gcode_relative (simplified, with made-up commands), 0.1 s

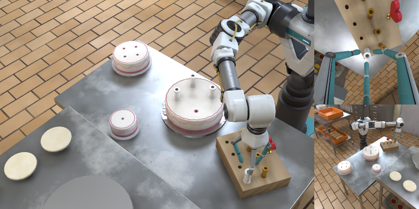R 609 235 154, -1 0 -100, -26 96 0, 41, tips 0 -27 199, 24 13 199, -23 13 200. Base. Camera 1245 674 1292, -37 -56 -74, -80 60 -6

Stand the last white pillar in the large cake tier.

G91 G1 X0.4 Y1.4 Z-0.4 A0.0 B0.0 C0.0 S40.9
